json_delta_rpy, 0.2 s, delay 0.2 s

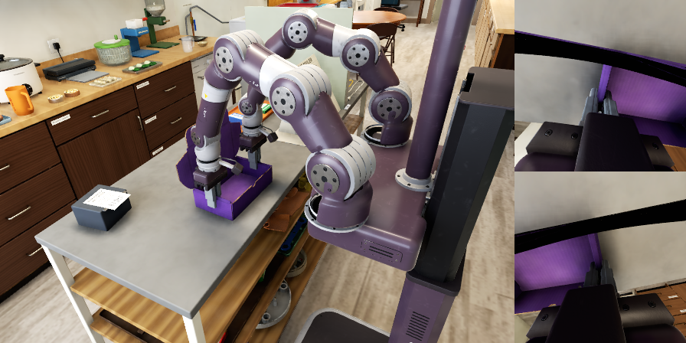R 456 -112 57, -1 -2 -100, 0 -100 2, 8. L 458 118 48, 0 2 -100, 0 -100 -2, 13. Base. Camera -114 739 673, 47 -71 -53, -85 -53 -5

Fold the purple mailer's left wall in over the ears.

{"right": {"grip": 0.00}, "left": {"position": {"x": 0.0, "y": -0.6, "z": -2.9}, "grip": 0.10}}
